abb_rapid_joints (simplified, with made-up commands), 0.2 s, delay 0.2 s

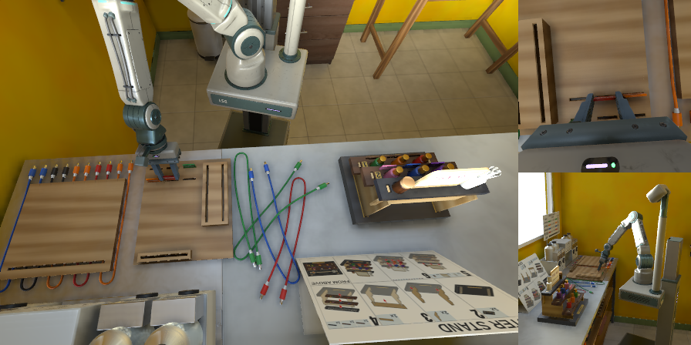R joints 55 35 38 122 -28 14 -15, 521 -146 48, 34 10 -93, 27 -96 0, 39. Torso joints 501. Base. Camera 740 193 740, -39 -8 -92, -21 98 1
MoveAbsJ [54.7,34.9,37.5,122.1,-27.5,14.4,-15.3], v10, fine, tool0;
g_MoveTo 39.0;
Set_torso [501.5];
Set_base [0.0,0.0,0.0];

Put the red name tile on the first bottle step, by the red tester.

MoveAbsJ [46.5,26.8,38.3,126.7,-23.6,14.5,-8.0], v300, fine, tool0;
g_MoveTo 29.1;
